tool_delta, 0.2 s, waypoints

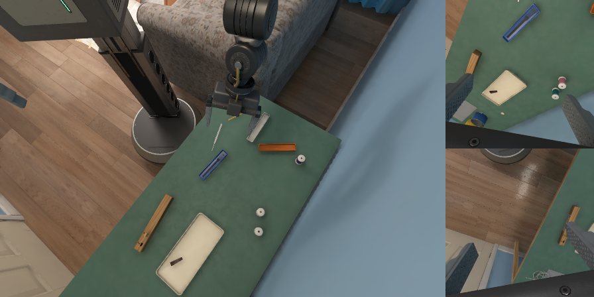R -525 372 253, 0 100 0, 100 0 -1, 110. L -24 561 269, -23 92 -33, 97 18 -18, 110. Camera 1671, -7 94 34, 100 7 0

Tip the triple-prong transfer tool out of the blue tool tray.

R500500500 L502497556500483506500
